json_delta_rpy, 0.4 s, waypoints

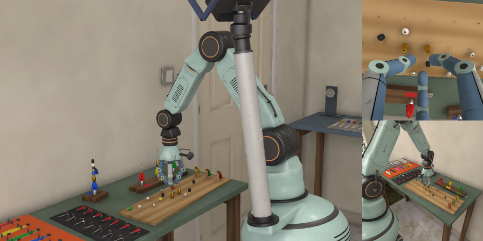R 407 14 75, 0 0 -100, 39 92 0, 25, tips 0 -21 147, 18 10 147, -18 10 146. Base. Camera -676 1250 679, 62 -75 -22, -77 -63 -2

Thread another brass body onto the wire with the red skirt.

{"arm": {"position": {"x": -11.3, "y": 7.6, "z": -9.6}, "rotation": {"roll": 0.1, "pitch": -0.1, "yaw": -1.0}, "grip": 0.18, "thumb": {"thumb_x": 0.0, "thumb_y": -0.8, "thumb_z": 0.0}, "index": {"index_x": 0.0, "index_y": 0.3, "index_z": 0.0}, "middle": {"middle_x": 0.0, "middle_y": -0.1, "middle_z": 0.0}}}
